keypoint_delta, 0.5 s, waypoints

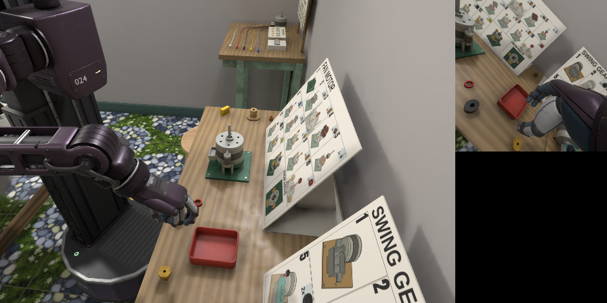R -102 450 352, 0 100 1, 100 0 -1, 38, tips 13 14 105, 20 64 106, 5 65 105, -8 34 55, -18 32 50. Base. Camera 578, 0 63 78, 100 0 0

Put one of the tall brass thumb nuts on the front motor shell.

R481560447495500505504500492t500500500i500500500m500500500r500500499l500500500 B500500500
